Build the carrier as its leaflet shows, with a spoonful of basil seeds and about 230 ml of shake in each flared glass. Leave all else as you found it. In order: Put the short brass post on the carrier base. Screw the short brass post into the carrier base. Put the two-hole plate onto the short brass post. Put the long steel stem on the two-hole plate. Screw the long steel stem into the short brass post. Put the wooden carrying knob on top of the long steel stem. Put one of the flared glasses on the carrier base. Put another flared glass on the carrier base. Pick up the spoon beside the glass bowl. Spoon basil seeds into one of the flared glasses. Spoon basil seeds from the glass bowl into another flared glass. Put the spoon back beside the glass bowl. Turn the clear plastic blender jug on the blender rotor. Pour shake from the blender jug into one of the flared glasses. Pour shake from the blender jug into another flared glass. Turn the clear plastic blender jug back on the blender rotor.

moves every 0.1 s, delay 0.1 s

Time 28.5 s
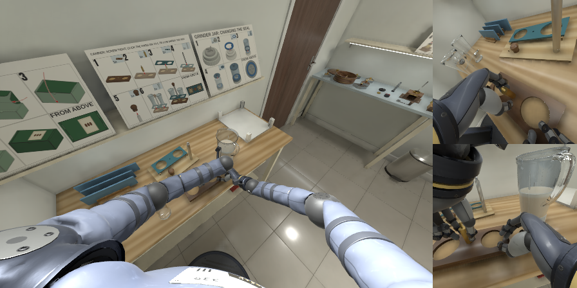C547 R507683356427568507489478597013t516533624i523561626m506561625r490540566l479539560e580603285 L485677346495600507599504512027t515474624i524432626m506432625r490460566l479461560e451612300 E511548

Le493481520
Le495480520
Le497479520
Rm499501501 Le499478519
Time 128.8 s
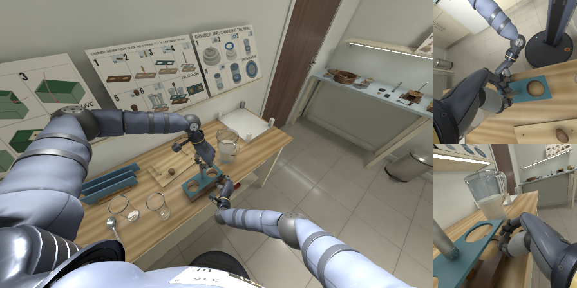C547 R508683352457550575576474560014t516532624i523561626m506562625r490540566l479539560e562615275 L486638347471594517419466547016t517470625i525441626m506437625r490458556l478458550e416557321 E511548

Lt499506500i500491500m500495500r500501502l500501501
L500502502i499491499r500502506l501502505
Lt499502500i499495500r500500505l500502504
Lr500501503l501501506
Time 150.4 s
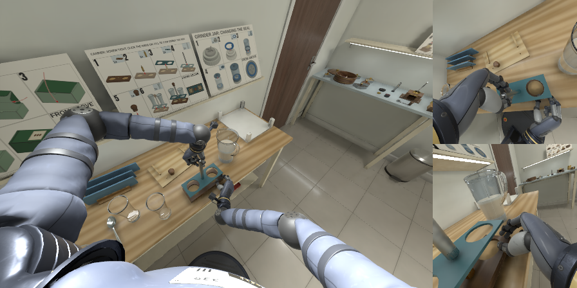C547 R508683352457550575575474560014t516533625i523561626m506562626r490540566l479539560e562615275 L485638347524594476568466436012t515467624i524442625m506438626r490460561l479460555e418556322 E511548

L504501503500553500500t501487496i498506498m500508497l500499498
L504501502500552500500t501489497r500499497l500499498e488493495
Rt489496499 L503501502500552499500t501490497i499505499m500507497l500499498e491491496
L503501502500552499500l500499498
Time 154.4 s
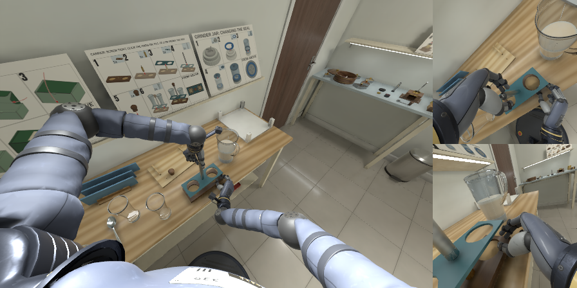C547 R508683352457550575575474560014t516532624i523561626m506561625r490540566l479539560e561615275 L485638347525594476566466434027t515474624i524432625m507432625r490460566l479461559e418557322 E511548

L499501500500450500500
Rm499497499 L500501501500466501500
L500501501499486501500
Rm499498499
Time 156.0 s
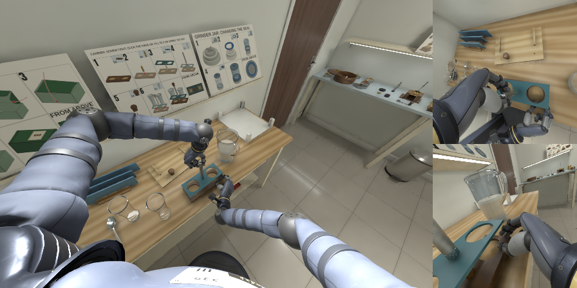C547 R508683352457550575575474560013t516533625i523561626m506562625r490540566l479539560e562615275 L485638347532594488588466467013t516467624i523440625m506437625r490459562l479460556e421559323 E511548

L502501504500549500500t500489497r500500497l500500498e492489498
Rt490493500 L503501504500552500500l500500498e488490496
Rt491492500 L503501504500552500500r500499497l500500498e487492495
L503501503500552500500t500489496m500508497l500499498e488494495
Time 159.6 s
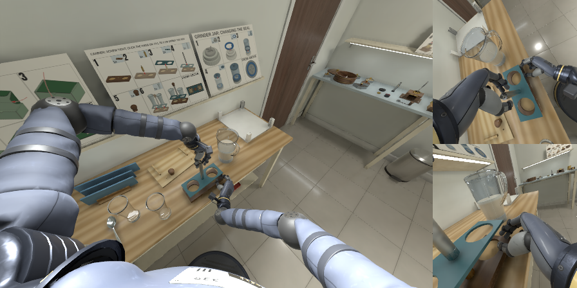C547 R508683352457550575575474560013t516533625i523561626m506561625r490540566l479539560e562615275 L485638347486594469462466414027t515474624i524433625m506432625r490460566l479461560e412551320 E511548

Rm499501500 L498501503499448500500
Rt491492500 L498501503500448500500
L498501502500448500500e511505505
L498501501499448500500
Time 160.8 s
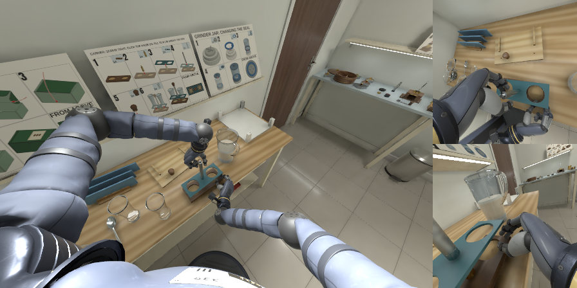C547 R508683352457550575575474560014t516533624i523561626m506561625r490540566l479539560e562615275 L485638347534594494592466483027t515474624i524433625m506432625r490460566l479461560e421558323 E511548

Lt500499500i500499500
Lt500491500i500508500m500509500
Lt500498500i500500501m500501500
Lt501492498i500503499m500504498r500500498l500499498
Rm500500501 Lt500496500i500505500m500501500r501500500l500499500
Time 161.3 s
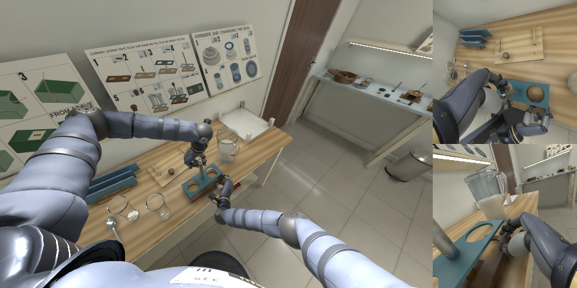C547 R508683352457550575575474560014t516533624i523561626m506561625r490540566l479539560e562615275 L485638347534594494592466483019t515470624i524436625m506436625r490460566l479461560e421558323 E511548

Lt500497500i500505500m500499500
Lt500504501m500498501r500500501l500500501
Lt500497499i499500499m500502499
Lt501491497i499503498m500505498r500499498l500500498
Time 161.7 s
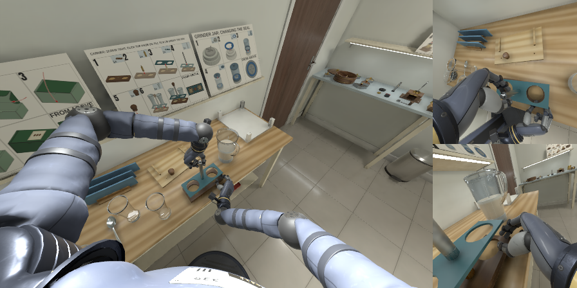C547 R508683352457550575575474560014t516533624i523561626m507561625r490540566l479539560e562615275 L485638347534594494592466483014t515467624i523439625m506437625r490460565l478460559e421558323 E511548

Lt501487496i499505498m500507498r500500497l501500497
Rm499500502 Lt501491498i499504499m500505499
L501501502500513500500t501491497m500505498r500500497l501499497e498493500
L502501504500534500500r500500497
L502501504500548500500t500491497l500500498
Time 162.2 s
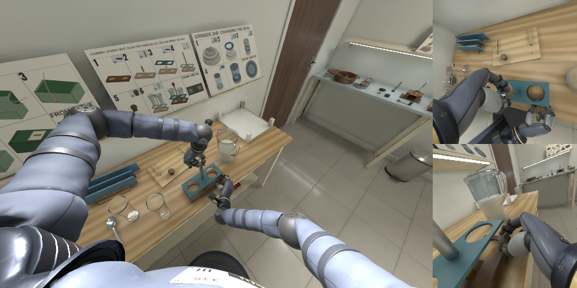C547 R508683352457550575576474560014t516532624i523561626m507561625r490540566l479539560e561615275 L485639347529594483582466454013t516466624i523439625m506437625r490460561l479459555e421557323 E511548

Rm498501501 L502501504500551500500r500500497l500500498e488491496
L503501504500552500500e489491496
L503501504500552500500e487492495
Rm499501501 L503501503500552499500t499490497i500505498m500506498r500499498l500499498e489494495
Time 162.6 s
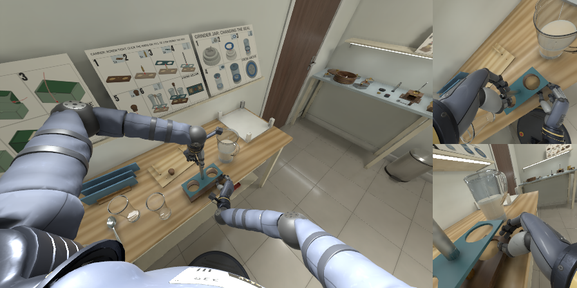C547 R508683352457550576575474560014t516532624i523561626m506561625r490540566l479539560e562615275 L485638347512594468535466413013t516466624i523439625m506437624r490460559l479460554e416553322 E511548

Rm499501501 L503501503500552500500
L503501502500552500500t499489497l500499498
Rt491492501 L503501502500552500500t500488496i499504499m500506498r499499499e495493498
Rm499501501 L503501501500552500500t500486495m500507497r499499499
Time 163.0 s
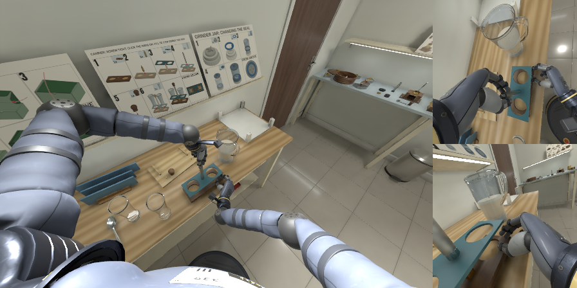C547 R508683352457550575575474560014t516533624i523561626m506562625r490540566l479539560e562615275 L486639347483594470455466417013t515467624i524441624m506437625r490459557l478458551e413551320 E511548

L503501501500552500500
L502501501499551500500t500485495i499505499m500508497r500499499
L502501501499550500500
L502501500500550500500e504503502
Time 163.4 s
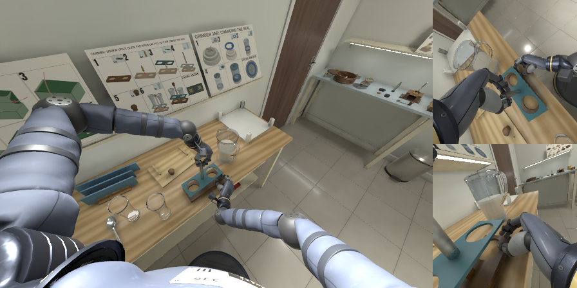C547 R508683352457550575575474560014t516533625i523561626m506562625r490540566l479539560e562615275 L486639347467594489411466470012t516467624i523441625m506438625r490458556l478458551e413550320 E511548

L501501500500551500500
Rt491491500 L501501500499552500500
L500501500499552500500e511507505
L501501501500541500500t500492498i500502499m500504498
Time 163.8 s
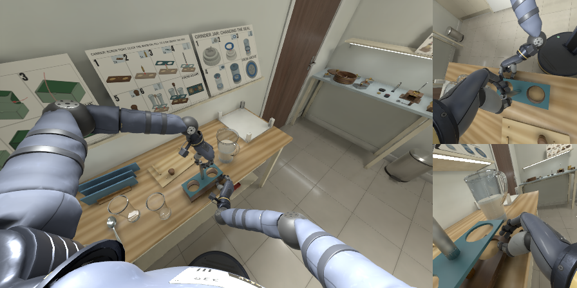C547 R508683352457550575575474560014t516533624i523561626m506562625r490540566l479539560e562615275 L486639347468594512412466532012t516467624i523441625m506438625r490458556l478458551e416553321 E511548

L501501502500520501500t499500500i500501500m500501500
Rt491491501 L501501502499506501500t499502500i500499500m500498500
Lt499502500i500497500m500496500
Lt499503500i500496500m500495500
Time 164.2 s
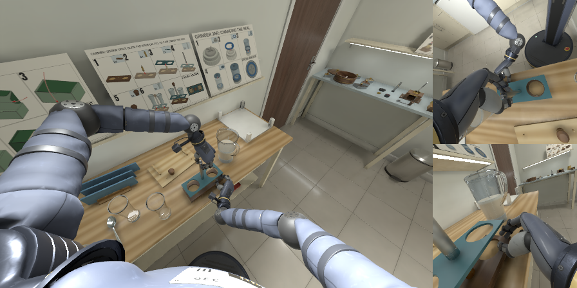C547 R508683352457550575575474560014t516532624i523561626m506562625r490540566l479539560e562615275 L486638347471594518419466548017t516470624i524439625m506436625r490458556l478458551e417554322 E511548

Lt500503500i500496500
hold
Lt500502500i500497500r500500503l500501501
Lr500501504l500502505
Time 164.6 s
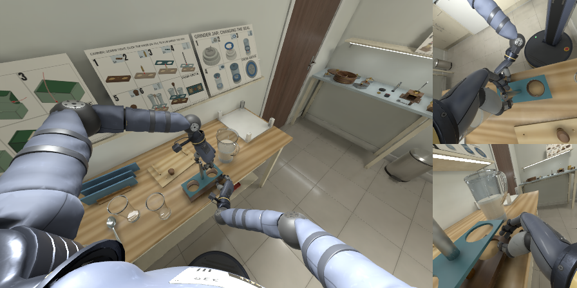C547 R508683352457550575575474560014t516532624i523561626m506562625r490540566l479539560e562615275 L486638347471594517419466548023t516472624i524435625m506433625r490458557l478459551e417554322 E511548

Lt499502500i500498500r500503504l500501504
L501501502500488500500r500501505l500501503
Rt491492501 L501501504500468500500i500499500l500500502
L500501505500454500500r500500504e492491497
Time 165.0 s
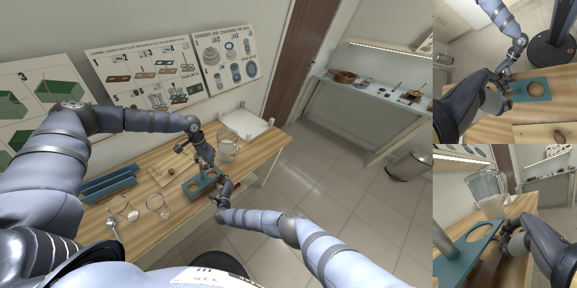C547 R508683352457550575575474560014t516532624i523561626m506562625r490540566l479539560e562615275 L486638347467594511411466529026t515474624i524433625m506433625r490460563l478460556e416553321 E511548

L500501504500450500500r500500502l501500502e494488497
L501501504500450500500m500499500r500500502
L500501504499449499500r500500502l500500502
L499501504499449499500l500500502
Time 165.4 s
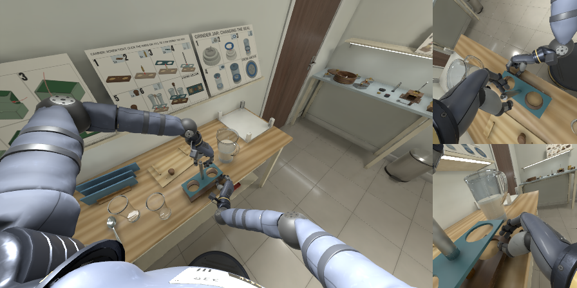C547 R508683352457550575575474560014t516533624i523561626m506562625r490540566l479539560e562615275 L485639347469594486415466461027t515474624i524433625m506432625r490460565l479460558e413549320 E511548

Rm499500501 L499501504500449500500e500497500
L499501504500449500500e501498501
L499501504500449500500l501501500e503502502
L498501503499449500500e504504501
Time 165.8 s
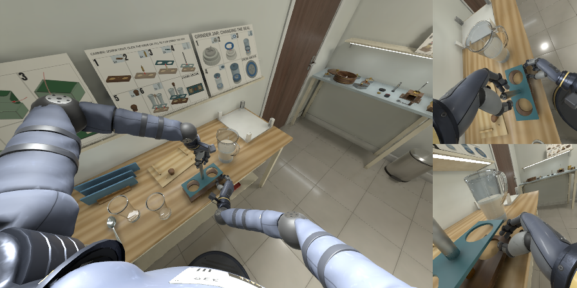C547 R508683352457550575575474560014t516533624i523561626m506562625r490540566l479539560e562615275 L485638347487594469465466413027t515474624i524433625m506432625r490460566l478460559e413549320 E511548

L498501502499449500500
L498502502500449500500
L498502502500449500500e512508505
L499501502499461500500
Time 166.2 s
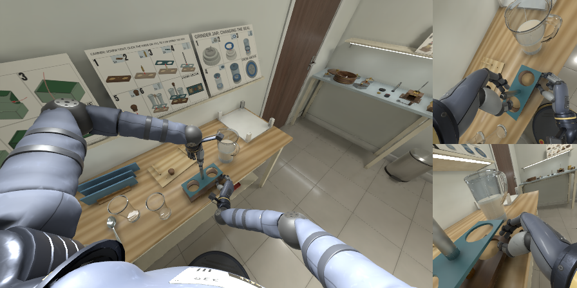C547 R508683352457550575575474560014t516533624i523561626m506562625r490540566l479539560e562615275 L485639347515594470541466415027t515474624i524433625m506432625r490460566l479461559e416552321 E511548

L500501502499481500500
hold
hold
hold
Rm500499501 L501501502500500500500t500492500i500507500m500507500
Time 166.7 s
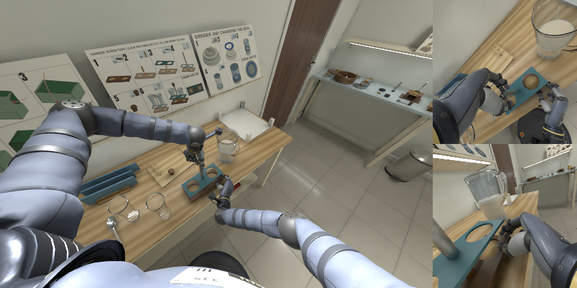C547 R508683352457550575575474560014t516533624i523561626m506562625r490540566l479539560e562615275 L485639347518594471549466420027t515474624i524433625m506432625r490460566l479461559e417553322 E511548

Lt500498500i499500500m500500501
Lt501493498i499502499m500503499r500500498l500500499
Rm499500501 L500501502t500496500i500504500m500505500r500500499l500500501
Lt500498500i500504500m500505500
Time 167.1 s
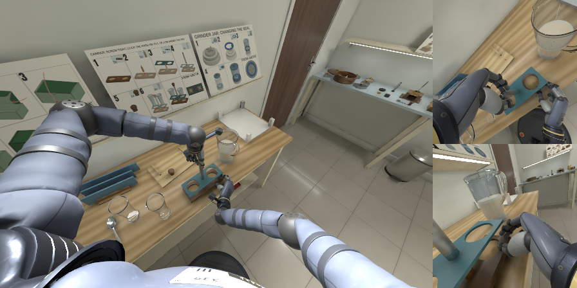C547 R508684352457550575575474560014t517532624i523561626m507561625r490540566l479539560e562615275 L485639347518594471549466420017t515468623i523436625m506436625r490460565l479461559e417553322 E511548

Rt490492501 Lt500504501m500499501r500500501l500500501
Lt500496499i500498500m500501499r500500499l500500499
Rm498500501 Lt501490497i499501499m499504497r500500497l500500497
Lt501485495i499503498m499507497l501500497
Lr500500497
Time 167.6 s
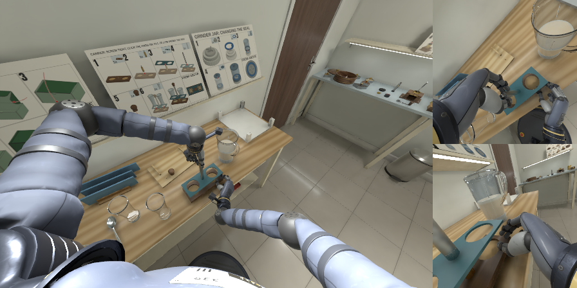C547 R508683352457550575575474560014t516533625i523561626m506561626r490540566l479539560e562615275 L485639347518594471549466420014t515466623i523438624m506436625r490460563l479461558e417553322 E511548

L501501503500511500500t501487496i500505499m500509497r500500497l501499497
L502501503500531500500e495494498
Rm499500500 L502501503500546500500r500500497
L503501503500550500500t500487496m500509497r500500497l500500498
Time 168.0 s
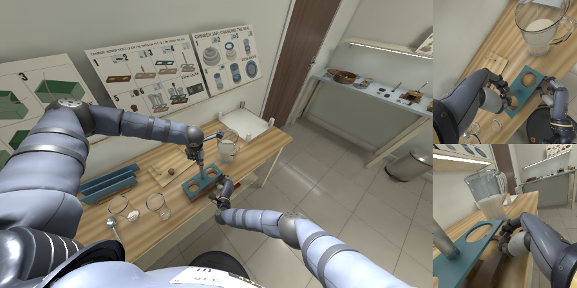C547 R508683352457550575575474560014t516533625i523561626m506562626r490540566l479539560e562615275 L485639347505594466514466407013t516466623i523440624m506437625r490460560l479460555e415551321 E511548

Rt490491500 L503501502500550500500t499490497i499502499m500508497l500500498e493494497
L503501502499551500500t499492498i500501500m500506498r500499498l500500498
L503501501499551500500l500499498
L503501501500551500500t499490497i500501500r499499499e500496499
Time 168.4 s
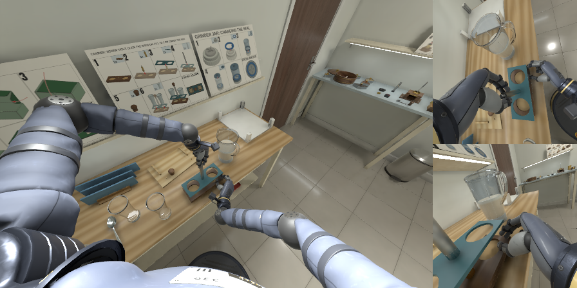C547 R508683352457550575575474560014t516533624i523561626m506562625r490540566l479539560e562615275 L486639347480594471447465423013t516467624i524440624m506437625r491459558l479460552e413549320 E511548

L502501501500551499500t499488496i499502499m500507497r499499499
L502501500500551500500t499486496i499503499l500499499
L501501500500551500500t499486495m500508497r500499499
Rm499499501 L501501500500551500500t499485495i500504499m500509497r500499499
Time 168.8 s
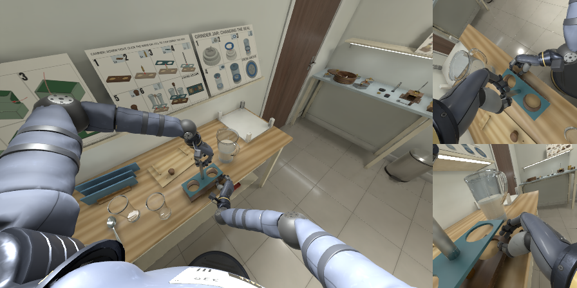C547 R508683352457550575575474560014t516533624i523561626m506562625r490540566l479539560e562615275 L486639347466594493408466480013t516466624i523440624m506437625r490458557l478459551e414550321 E511548

L501501500500551500500r500498499e508506504
L501501500499551500500m500509496
L501501501499540500500t498492498i499502499m500504498r500499500
L501501501499520500500t499500500i499500500m500499500r500501500
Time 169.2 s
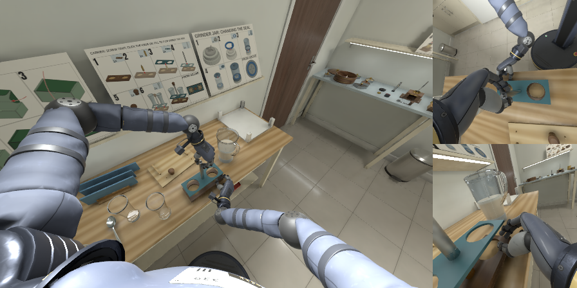C547 R508683352457550575575474560014t516532624i523561626m506561625r490540566l479539560e562615275 L486638347471594517418467546013t518467624i523439624m506439625r490457556l478458551e417552322 E511548

Lt498501500i500498500m500497500
Lt498502500i500497500m500495501r500501500
Lt499503499i500496500m500495500
Lm500496500
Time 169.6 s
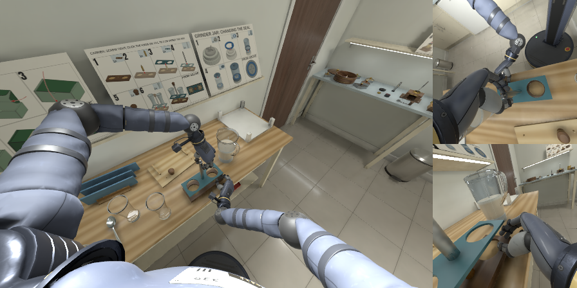C547 R508683352457550575575474560014t516532624i523561626m506561625r490540566l479539560e562615275 L486638347471594517419466548021t517471624i523436624m506434625r490458556l478458551e417553322 E511548

Lt499502499i500499500
hold
Rt490492501 L500502503500488501500
L500502504500466501500t499501501i500499501r500500503l501502502e495492498
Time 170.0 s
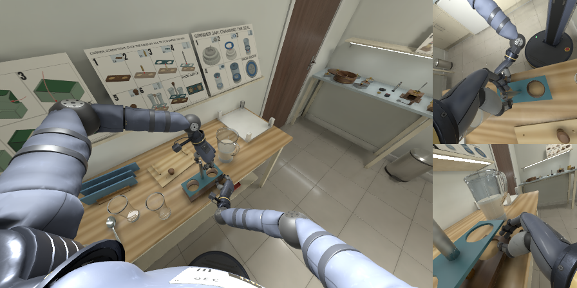C547 R508683352457550575575474560014t516532624i523561626m506561625r490540566l479539560e562615275 L486638347469594515416466542023t516472623i523435624m506432625r490458556l478458551e417553322 E511548

L501501505500451500500t499502501i500498501r500501503l501502505e493490497
Rt490493501 L501500504500448499500i500498501r500502507l500501504e492489497
L500501504499449499500i500498500l500501503e493492497
L499501504499450500500r500500504e489507494
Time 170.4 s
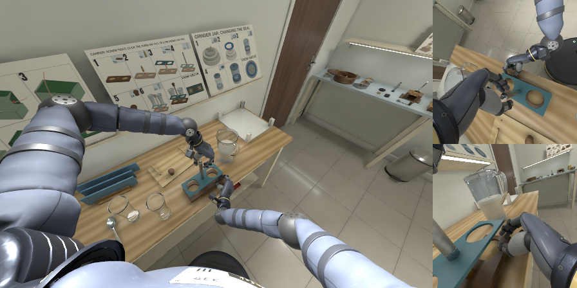C547 R508683352457550575575474560014t516533625i523561626m506562626r490540566l479539560e562615275 L486639347467594491409466474026t516474624i523433625m506432625r490460562l478460555e414549321 E511548

L499501504500450500500r500499503l500500502e487516493
L498501504500448500500r500500502l500500502e494513496
Rt491491500 L498501505500447500500r500500502
L499502504499446500500l501500502
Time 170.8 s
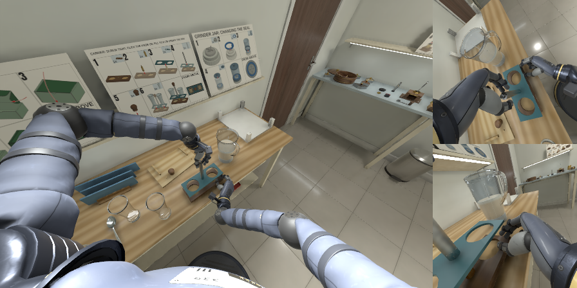C547 R508683352457550575575474560014t516533625i523561626m506562626r490540566l479539560e562615275 L485639347486594469461466415026t516474624i523432625m506432625r490460565l478461558e411554319 E511548

L499502503499445500500e506505503
L498501502500445500500l501500502
L498501502500448500500l500500501
L499501502500467500500
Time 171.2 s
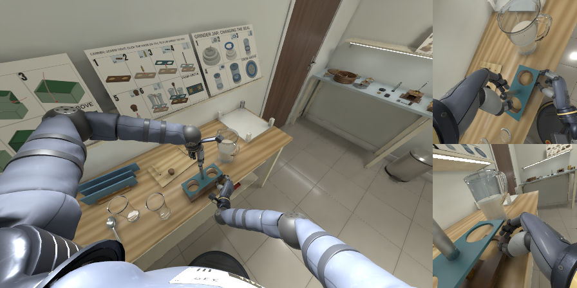C547 R508683352457550575575474560014t516532624i523561626m506561625r490540566l479539560e562615275 L485639347510594467525466409026t515474624i523432625m506432625r490460566l479461559e413557320 E511548

hold
hold
L500501502499500500500
hold
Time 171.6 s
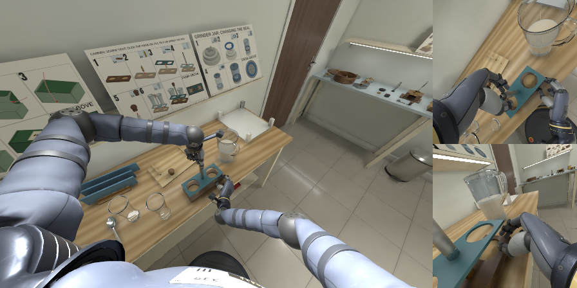C547 R508683352457550575575474560014t516532624i523561626m506561625r490540566l479539560e562615275 L485639347513594468534466412026t515474624i523432625m506432625r490460566l479461559e414558320 E511548

L500501502
hold
Rt491492500
Rm499500500 L501501502t500496500i500503500m500504500
Li500504500m500505500
Rt491493501 Lt499496500i500504500m500505500
Lt499496500i500504500m500505500
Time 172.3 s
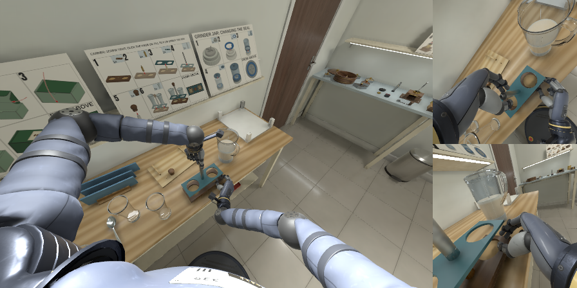C547 R508683352457550575575474560014t516532624i523561626m506562625r490540566l479539560e562615275 L485639347513594468534466413020t516471624i523435625m506436625r490460566l479461559e414558320 E511548

Lt500496500i500504500m500505500
Rm499499501 Lt500496500i500504500m501500500
Lt500501500i500505500m500500499
Li500505500
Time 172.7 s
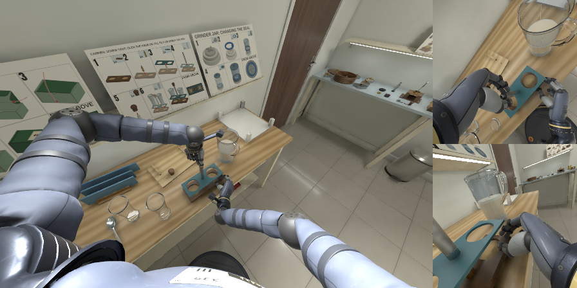C547 R508683352457550575575474560014t516533624i523561626m506562625r490540566l479539560e562615275 L485639347513594468534466412015t515468625i523439625m506437626r490460566l479461559e414558320 E511548

Lt501492498i500503499m500505498
Lt502478493i498508496m500511496r500500498l500500498
L501501502500502500500t503471489i498511495m499514494r500500497l501500497
L501501502500512500500t503474489m499515494
